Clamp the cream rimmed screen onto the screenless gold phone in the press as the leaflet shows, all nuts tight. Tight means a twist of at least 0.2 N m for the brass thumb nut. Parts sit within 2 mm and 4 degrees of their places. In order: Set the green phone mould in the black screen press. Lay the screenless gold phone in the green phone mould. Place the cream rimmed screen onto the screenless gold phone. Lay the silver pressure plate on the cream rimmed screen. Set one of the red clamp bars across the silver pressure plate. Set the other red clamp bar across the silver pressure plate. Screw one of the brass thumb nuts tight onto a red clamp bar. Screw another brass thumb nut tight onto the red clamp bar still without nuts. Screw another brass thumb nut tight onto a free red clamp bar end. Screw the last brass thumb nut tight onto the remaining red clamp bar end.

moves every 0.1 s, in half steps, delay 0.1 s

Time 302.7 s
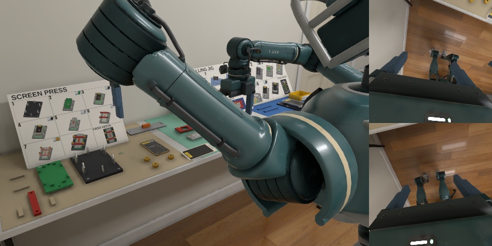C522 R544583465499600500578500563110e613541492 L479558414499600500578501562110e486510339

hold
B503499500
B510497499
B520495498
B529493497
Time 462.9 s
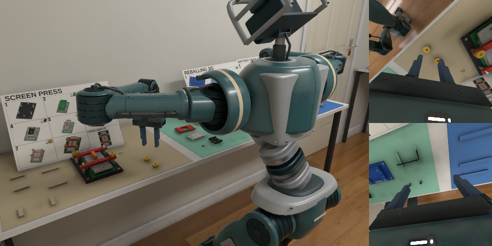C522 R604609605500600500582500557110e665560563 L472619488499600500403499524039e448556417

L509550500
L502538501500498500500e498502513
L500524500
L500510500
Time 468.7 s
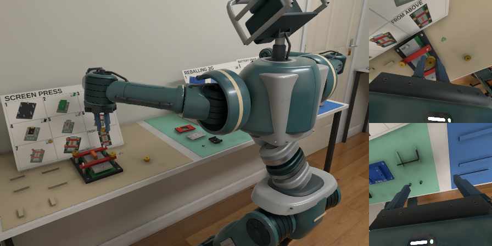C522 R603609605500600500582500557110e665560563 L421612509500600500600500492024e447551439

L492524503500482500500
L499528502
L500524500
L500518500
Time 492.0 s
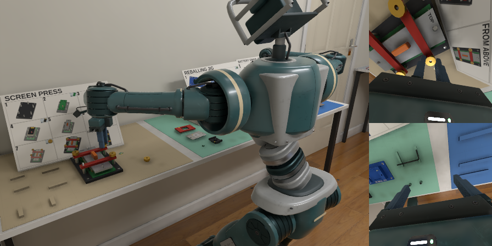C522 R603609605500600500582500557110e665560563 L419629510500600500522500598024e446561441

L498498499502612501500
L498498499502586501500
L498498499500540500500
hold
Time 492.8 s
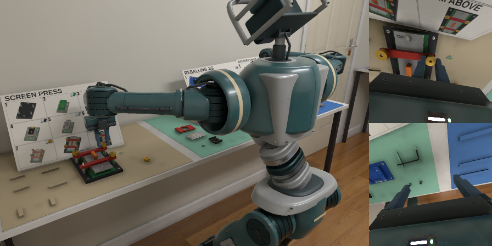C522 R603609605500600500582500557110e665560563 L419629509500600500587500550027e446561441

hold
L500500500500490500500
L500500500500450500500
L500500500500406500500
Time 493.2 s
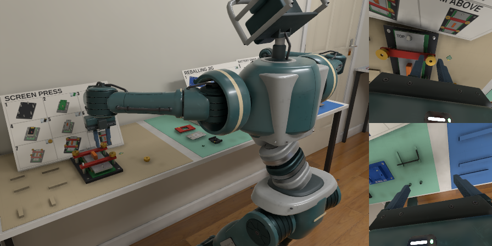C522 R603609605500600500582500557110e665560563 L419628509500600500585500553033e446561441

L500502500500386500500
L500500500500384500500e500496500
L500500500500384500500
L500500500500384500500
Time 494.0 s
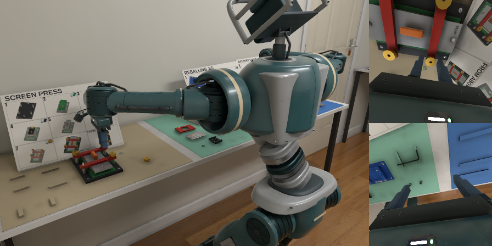C522 R603609605500600500582500557110e665560563 L419629509500600501437499578033e446560441

L500500500500384500500
L500500500500384500500
L500500500500382500500e501496498
L500500500500382500500
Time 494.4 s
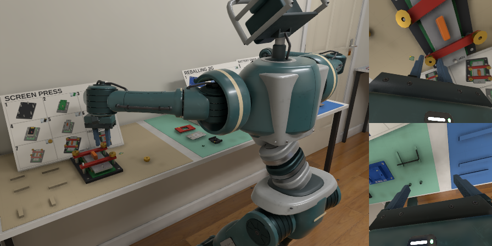C522 R603609605500600500582500557110e665560563 L419628509500600501400500500033e446560441

L500500500500384500500
L500502500500382500500e501494503
L500500500500382500500
L500498500500384500500
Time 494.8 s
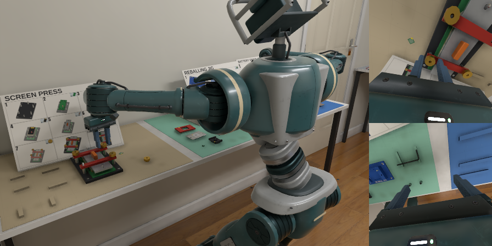C522 R603609605500600500582500557110e665560563 L419629509500600500438500421033e446559441

L500498500500384500500
L500500500500384500500
L500500500500384500500e500494504
L500500500500382500500
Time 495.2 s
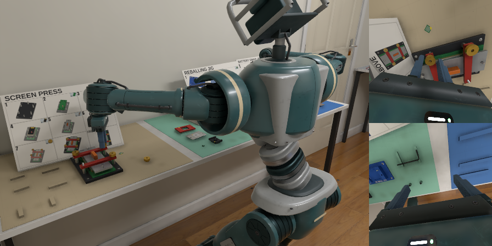C522 R603609605500600500582500557110e665560563 L419628509500600500522500403033e446558441

L500500500500382500500
L500500500500384500500
L500500500500392500500
L500500500500406500500
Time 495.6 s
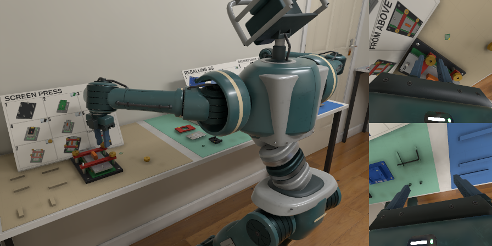C522 R603609605500600500582500557110e665561563 L419629509500600500590500457033e446558442

L500500500500444500500
L500500500500480500500
hold
hold
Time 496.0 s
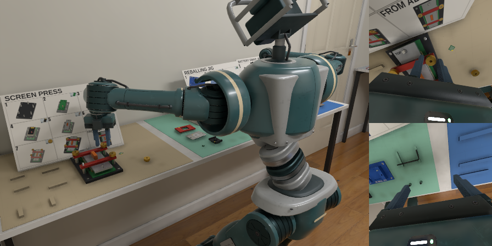C522 R603609605500600500582500557110e665561563 L419628509500600500600500501033e446558442

hold
hold
L500502500
hold
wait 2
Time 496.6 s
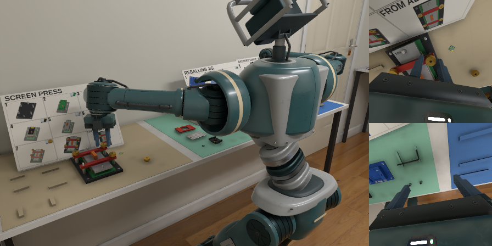C522 R603609605500600500582500557110e665561563 L419629510500600500600500501033e446558442

L500500500500500500481
Le501490503
hold
hold
hold
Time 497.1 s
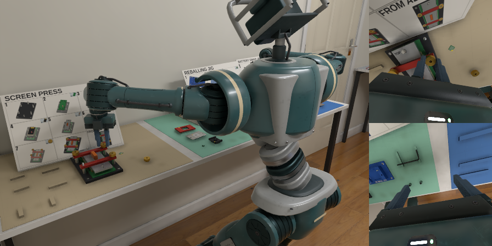C522 R603609605500600500582500557110e665560563 L419629509500600500600500501024e446556442

hold
L500500500500526500500
L500500500500574500500
L500500500500604500500
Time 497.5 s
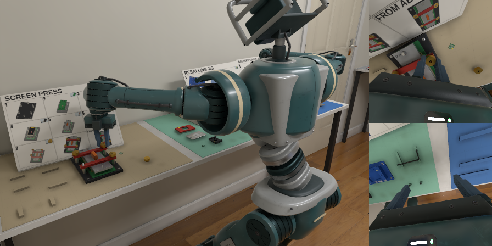C522 R603609605500600500582500557110e665560563 L419629509500600500599500485024e446557442

L500500500500612500500
L500500500500616500500
L500500500500616500500
L500500500500614500500
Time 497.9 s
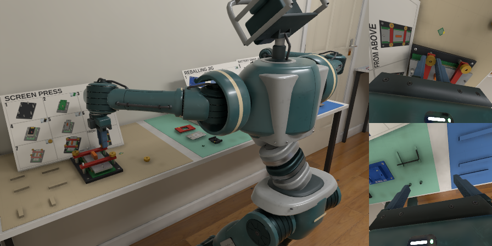C522 R603609605500600500582500557110e665560563 L419629510500600500552500415024e446558442

L500500500500614500500e500498500
L501500498500614500500
L501500498500614500500
L501500498500614500500
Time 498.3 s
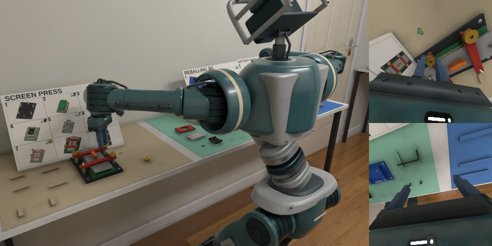C522 R603609605500600500582500557110e665560563 L419629510500600500469500405024e446558442

L501500498500614500500
L501500498500616500500
L501500498500616500500e501496498
L499500497500614500500
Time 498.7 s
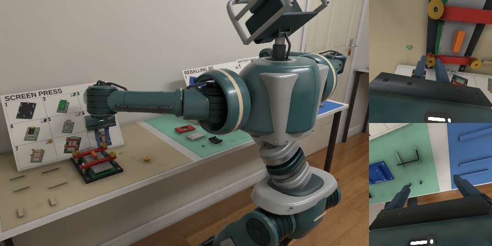C522 R603609605500600500582500557110e665560563 L419629510500600501407500464024e446560441

L499500497500614500500
L499500497500614500500
L499500497500614500500
L499500497500614500500
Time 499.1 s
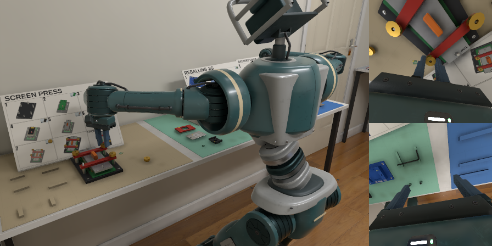C522 R603609605500600500582500557110e665560563 L419629510500600501413500549024e446560441

L499498497500614500500e501496498
L499498497500616500500
L498498499500614500500
L498498499500614500500
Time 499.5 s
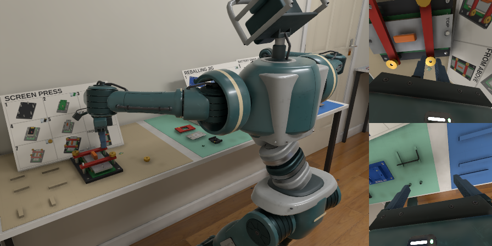C522 R603609605500600500582500557110e665560563 L419629510500600500482500598024e446560441

L498498499500614500500
L498498499500614500500
L498498499500616500500e501498498
L498498499500588500500
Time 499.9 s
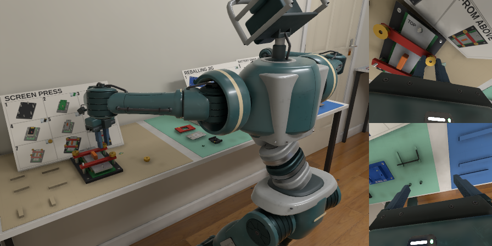C522 R603609605500600500582500557110e665560563 L419629509500600500563500577024e446561441

L498498499500542500500
L498498499500514500500
hold
hold
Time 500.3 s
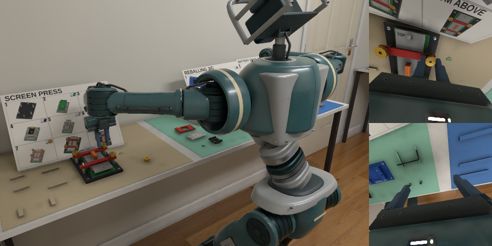C522 R603609605500600500582500557110e665560563 L419629510500600500583500556024e446561441

L500498500500502500510
hold
L500498500
hold
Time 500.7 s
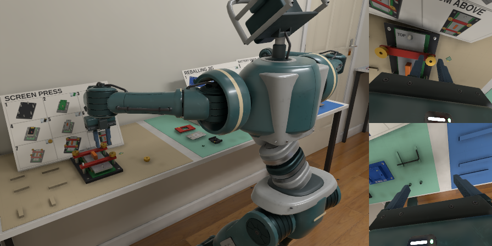C522 R603609605500600500582500557110e665560563 L419629509500600500583500555034e446561441

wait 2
L500482500500498500500
L504462500500492500505
L520450496500472500500
L535452492500450500500
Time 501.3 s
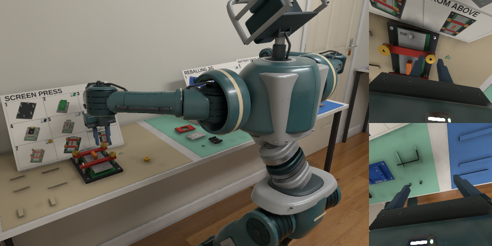C522 R603609605500600500582500557110e665560563 L419625509500600500582500557038e446560440

L543470490500434500500
L548492488500426500500e501490476
L552500489500424500500e501492480
L552500489498422499500e501496485
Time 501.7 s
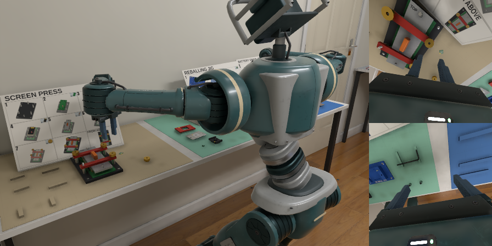C522 R603609605500600500582500557110e665560563 L428618507500600501547500588039e446557435

L552500489498422499500e501500485
L551502487501422498500e501500485
L551500487501422498500e502496483
L552500489500422500500
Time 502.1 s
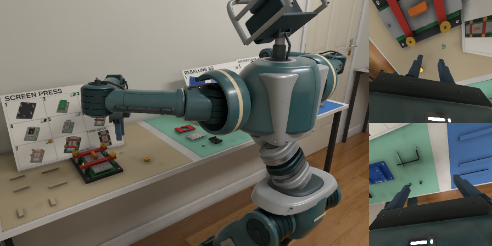C522 R603609605500600500582500557110e665560563 L440618505500600500490500599039e446556431

L552500489500422500500
L552500489500420500500
L550500489498422499500
L550500489498422499500
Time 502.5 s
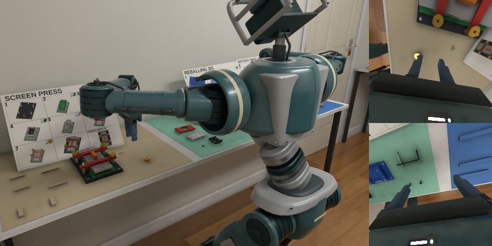C522 R603609605500600500582500557110e665560563 L451618503499600501435499576039e446556428

L550502489500424500500
L545506489500430500500e500496496
L532528493501452498500e500500504
L517550497501474498500
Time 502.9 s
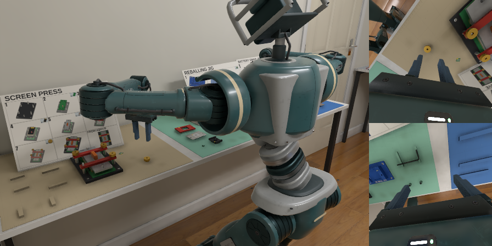C522 R603609605500600500582500557110e665560563 L462619500499600500404500529039e446556428

L505552498500490500500
L501540498
L500522500500500500500
L500510500
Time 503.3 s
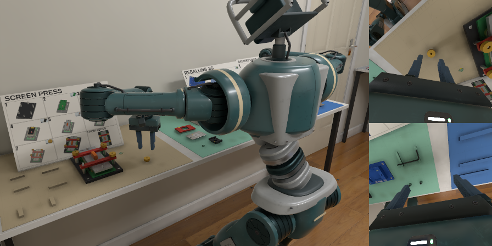C522 R603609605500600500582500557110e665560563 L464629500500600500402500518039e446558429

L500504500
L500502500
hold
hold
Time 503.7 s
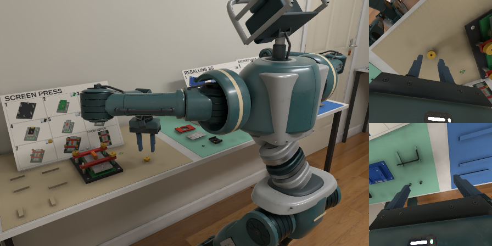C522 R603609605500600500582500557110e665560563 L464630500500600500402500518039e446559429

L499502502500510500500
L499506502500520500500
L497514501500530500500
L497522501500534500500
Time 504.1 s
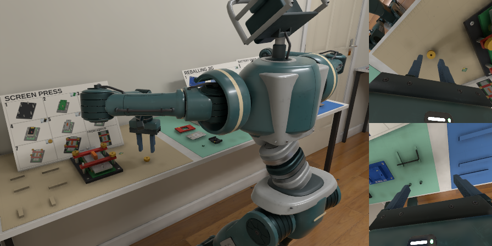C522 R603609605500600500582500557110e665560563 L464631500500600500404500528039e446559430

L497532501500522500500
L499536502
L500532500
L500522500
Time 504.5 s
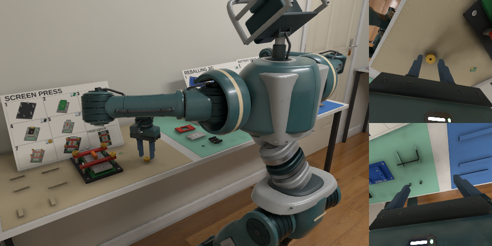C522 R603609605500600500582500557110e665560563 L464638500500600500409500541039e446562431

L501514498
L500506500
L500502500
hold
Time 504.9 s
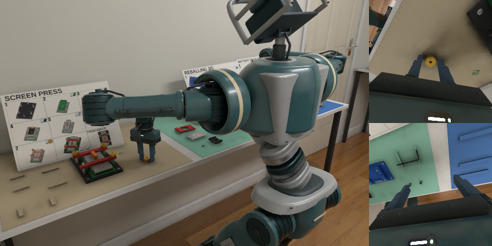C522 R603609605500600500582500557110e665560563 L464641500500600500409500541039e446563432

hold
L498500499500500500461
hold
L500500500
hold
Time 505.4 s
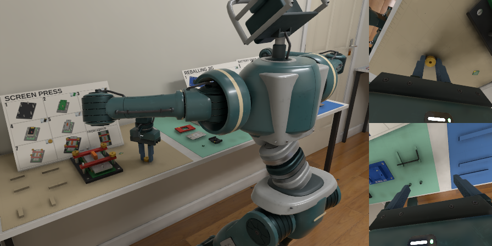C522 R603609605500600500582500557110e665560563 L464641500500600500409500541025e446563431

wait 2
L500498500
L500482500
L500462500
Re498500499 L500440500e500474491
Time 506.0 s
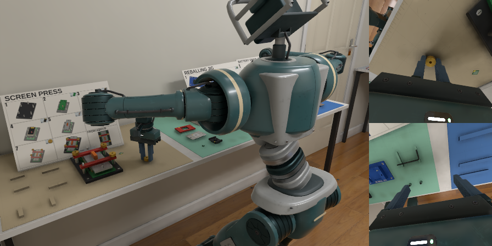C522 R603609605500600500582500557110e665560563 L464639500500600500409500541024e446562431

L498424499500496500500
L489420495498478499500
L480426490498460499500
L470450488500442500500
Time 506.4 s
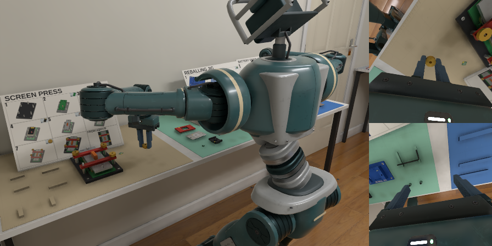C522 R603609605500600500582500557110e665560563 L463624500500600500406500534024e446557428

L465480485500430500500
L464494483500428500500
L462496482499426502500
L463496484499426502500
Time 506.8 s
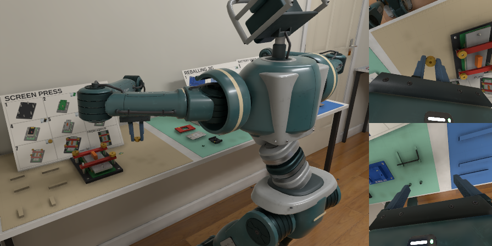C522 R603609605500600500582500557110e665560563 L456617496500600500401500485024e447556422

L463496484499426502500e504496482
L464496483500426500500e505494480
L464494483500428500500
L464494483499428502500
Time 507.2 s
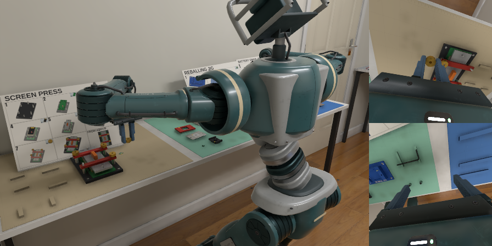C522 R604609605500600500582500557110e665560563 L447616492500600500425500433024e448556418

L464496483499426502500
L462496482500426500500
L462496482500426500500
L463496484499426502500
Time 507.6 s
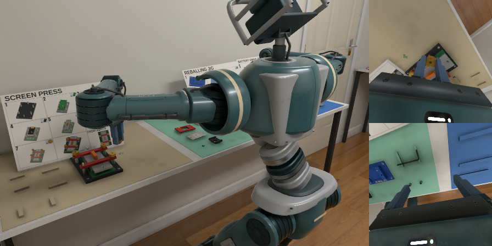C522 R603609605500600500582500557110e665560563 L439615488500600500473500404024e449557414

L463496484499426502500
L464494483500426500500
L464494483500426500500
L464496483499426502500e503494495
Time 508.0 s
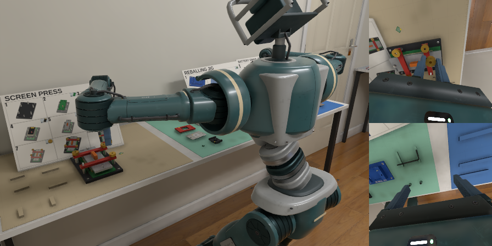C522 R603609605500600500582500557110e665560563 L431614484500600500529500404024e450558412

L464496483499426502500
L463494484500426500500
L464496483500426500500
L464496483499426502500
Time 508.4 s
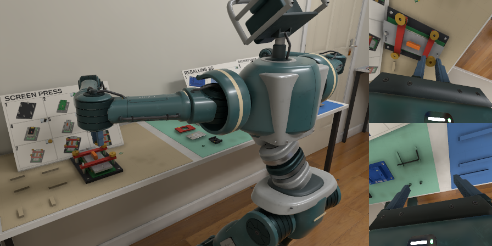C522 R603609605500600500582500557110e665560563 L423613481500600500577500436024e450557411

L464496483499426502500
L464496483500426500500
L466496483500430500500
L470502488501442503500
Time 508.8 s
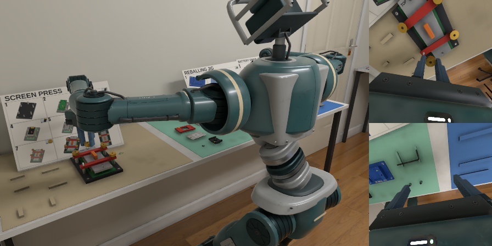C522 R603609605500600500582500557110e665560563 L415612476500600500599500488024e450558411

L478508491501454503500
L487518494500474500500
L496526498
L500526500
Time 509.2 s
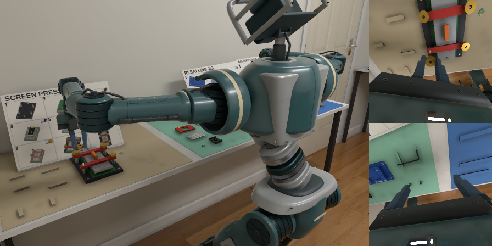C522 R603609605500600500582500557110e665560563 L410614474500600500597500523024e450558411

L500522500500500500500e502494501
L500514500e499496502
L500506500
hold
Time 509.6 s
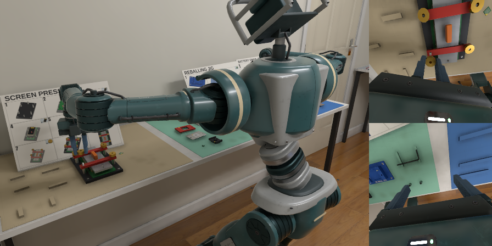C522 R603609605500600500582500557110e665560563 L410619474500600500597500523024e450558412

L500502500
hold
hold
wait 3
L501510498
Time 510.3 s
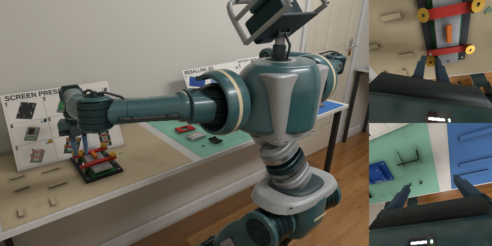C522 R603609605500600500582500557110e665560563 L410620474500600500597500523024e450558412

L501520498
L499526497
L499526497502500501500
L501524498
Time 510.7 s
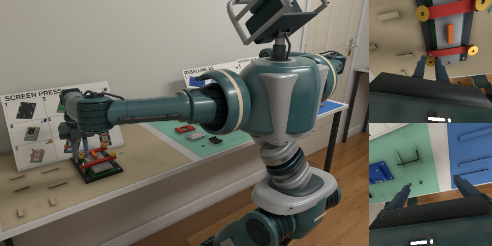C522 R603609605500600500582500557110e665560563 L410623474500600500597500523024e450559412

L500518500
L500512500
L500508500
L500510500
